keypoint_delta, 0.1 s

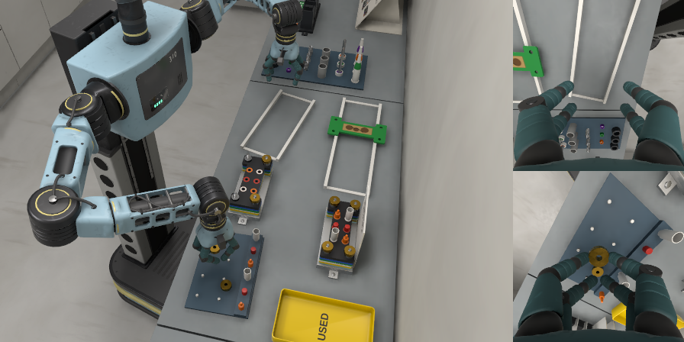R -91 1024 628, 1 100 -1, 91 0 43, 22, tips 19 -19 131, 19 20 131, -19 10 128, -19 -9 128. L 90 944 1227, 0 100 0, -97 0 22, 67, tips 19 41 131, 19 -41 131, -19 -41 131, -19 41 131. Base. Camera 1115, 0 75 66, 100 -1 0

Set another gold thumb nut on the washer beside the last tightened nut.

R517486566513499510488499495t500505498i500492497m500500500r500500500 L500500500495500501504500499t500500500i500499500r500501500 B500500500
